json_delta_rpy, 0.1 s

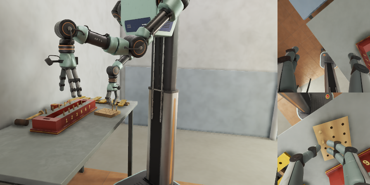R 105 -295 835, 7 6 -100, 98 17 8, 14, tips 0 -16 146, 12 15 146, -12 15 146. L 601 154 1055, 0 0 -100, 0 -100 0, 126, tips 0 75 145, 12 -74 147, -12 -74 147. Base. Camera 923 969 1222, -63 -75 -20, -77 64 2

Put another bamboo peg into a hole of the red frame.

{"right": {"position": {"x": 0.0, "y": 0.3, "z": -4.5}, "grip": 0.12}}
